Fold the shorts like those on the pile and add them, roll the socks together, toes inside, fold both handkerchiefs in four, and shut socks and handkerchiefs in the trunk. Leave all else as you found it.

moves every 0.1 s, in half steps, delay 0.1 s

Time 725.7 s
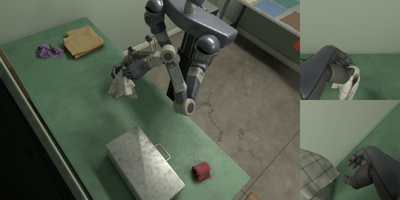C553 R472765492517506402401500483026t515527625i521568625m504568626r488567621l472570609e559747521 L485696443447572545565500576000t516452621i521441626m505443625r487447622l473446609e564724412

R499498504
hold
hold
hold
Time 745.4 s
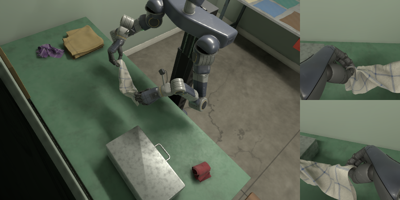C553 R472722479523588459414499448000t516548621i522558626m504554623r487551622l472553609e464738562 L503735436448566554572500570000t515452621i521441626m505443625r487447622l473446609e597760445

R516480501519506515500e447406475 L498534514507502507500
R513480501519506515500e455406472 L496534516507502507500
R513482501520506513500e463406469 L497536519507502507500
R514482499519506512500e473406467 L495538520506502508500
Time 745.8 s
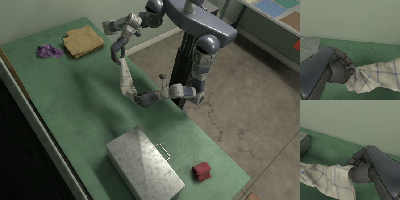C553 R475718480511595472412496452000t516548621i522558626m504554623r487551622l472553609e452718557 L502743439446560558573499569000t515452621i521441626m505443625r487447622l473446609e597765460

R514482499518506513500e482408467 L494538521506504505500
R513482501519506515500e491414459 L492538523506504505500
R513482501519506515500e499404466 L490538523507502507500
R514484499519506515500e504394472 L490540523507502507500
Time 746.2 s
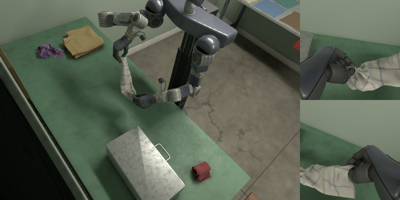C553 R477715480500599486410494456000t516548621i522558626m504554623r487551622l472553609e448698549 L500751444444554562574500567000t515452621i521441626m505443625r487447622l473446609e593766477

R513486501518506513500e509402478 L491538524506502505500
R509490502512504508500e509444484 L495522517
Re503482497 L499506507501500501500
hold
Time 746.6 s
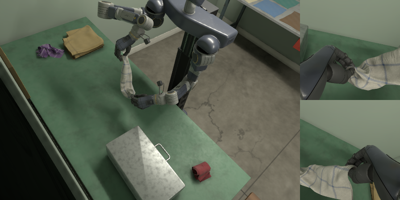C553 R478712481492600496409491459000t516548621i522558626m504553623r487551622l472553609e449679544 L498757448443550565575500566000t515452621i521441626m505443625r487447622l473446609e589765489

hold
hold
hold
L504498501
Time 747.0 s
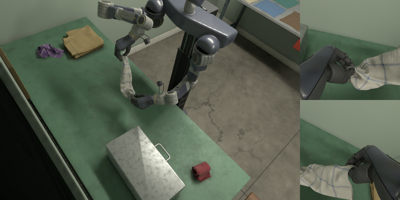C553 R478712481492600496409491458000t516548621i522558626m504553623r487551622l472553609e449679544 L498757448443550565575500566000t515452621i521441626m505443625r487447622l473446609e589765489

R504498501 L504498498
hold
R503498500
hold
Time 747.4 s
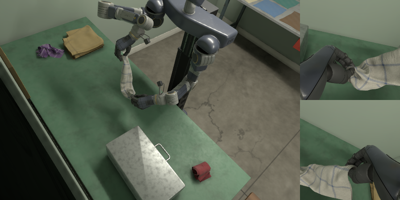C553 R478712481492600496409491458000t516548621i522558626m504553623r487551622l472553609e449679544 L498757448443550565575500566000t515452621i521441626m505443625r487447622l473446609e589765489

hold
hold
Lt503483491i499516494
Lt501493497i499511496m500504498r500498500l500497500
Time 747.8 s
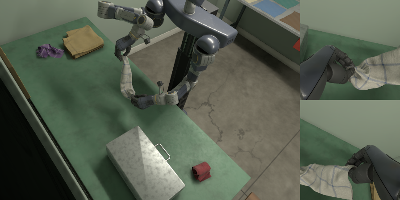C553 R478712480492600496409491458000t516548621i522558626m504553623r487551622l472553609e449679544 L498757448443550565575500566000t515452621i521441626m505443625r487447622l473446609e589765489

Lt500509502i499501499m500498500r500492500l500493500
Lt499516504i499497500m500496501l499491500
Lt500517504m500495501r500493500l500493500
Lt500510502
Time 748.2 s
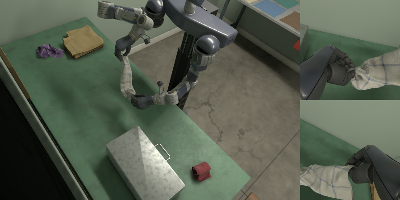C553 R478712480492600496409491458000t516548621i522558626m504553623r487551622l472553609e449679544 L498757448443550565575500566008t515463624i521440625m504440625r487440621l472438609e589765489

Lt500503500
hold
Lt500503500i500496500m500497500r500496500l500496500
Lt500503500
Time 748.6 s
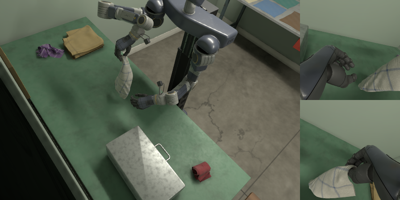C553 R478712480492600496409491458000t516548621i522558626m504553623r487551622l472553609e449679544 L498757448443550565575500566016t515469625i521438626m504438626r487438621l473436609e589765489

hold
hold
hold
hold
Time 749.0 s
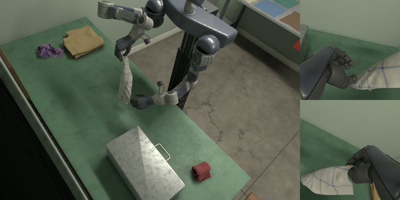C553 R478712480492600496409491458000t516548621i522558626m504553623r487551622l472553609e449679544 L498757448443550565575500566022t515472625i521435626m504435626r487434622l473432609e589765489

hold
L514492491
L525486482501500501500m500499500
L529482478
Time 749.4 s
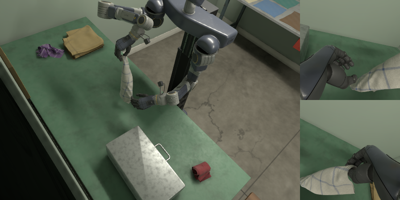C553 R478712481492600496409491458000t516548621i522558626m504553623r487551622l472553609e449679544 L500756446443550565575500566022t515472625i521435626m504435626r487434622l473432609e589765488

L529482478500500503500t500501500
L529484478
L527484479503500503500i500499500r500499500l500499500
L527482479
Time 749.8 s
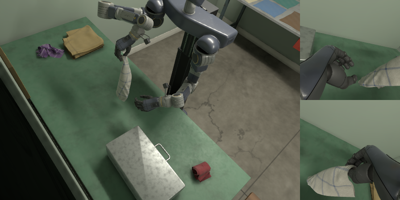C553 R478712480492600496409491458000t516548621i522558626m504553623r487551622l472553609e449679544 L506753441442548565575500566023t515472625i521435626m504434626r487434622l473432609e590766485

L526484480
L516490488
L507496495
hold
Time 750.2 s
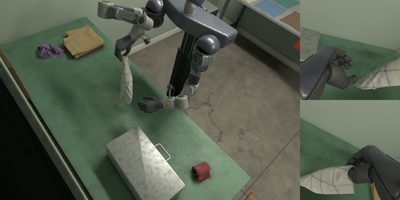C553 R478712480492600496409491458000t516548621i522558626m504553623r487551622l472553609e449679544 L510750438442547566575500566024t515473625i521434626m504434626r487433622l473431609e591766480

hold
hold
hold
hold
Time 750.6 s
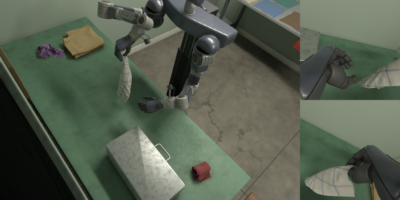C553 R478712480492600496409491458000t516548621i522558626m504553623r487551622l472553609e449679544 L510750438442547566575500566024t515473625i521434626m504434626r487433622l473431609e591766480

L500500503
hold
hold
hold
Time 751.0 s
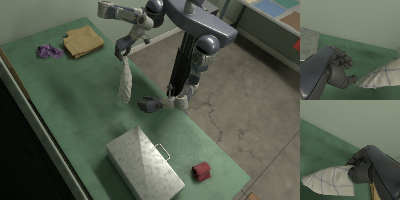C553 R478712480492600496409491458000t516548621i522558626m504553623r487551622l472553609e449679544 L510750438442547566575500566024t515473625i521434626m504434626r487433622l473431609e591766480

hold
hold
hold
hold
